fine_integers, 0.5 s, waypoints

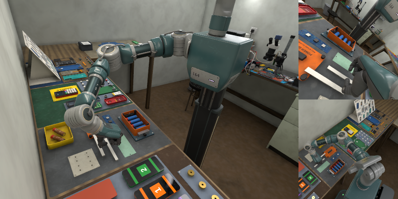R 497 -133 33, -1 -1 -100, -97 23 1, 13, tips 17 26 106, 18 65 106, 6 43 74, -10 41 66, -21 39 59. Base. Camera 792 326 591, -64 -57 -52, -70 71 8
49654,-13277,3303,19396,-24554,-38,1275,1673,2630,10561,1771,6468,10634,644,4343,7359,-957,4054,6561,-2134,3931,5898,0,0,0

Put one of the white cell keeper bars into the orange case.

49674,-13250,2048,19405,-24569,-37,298,1751,3537,10247,1931,5610,10289,597,4333,7215,-956,4018,6405,-2098,3923,5769,2,23,9
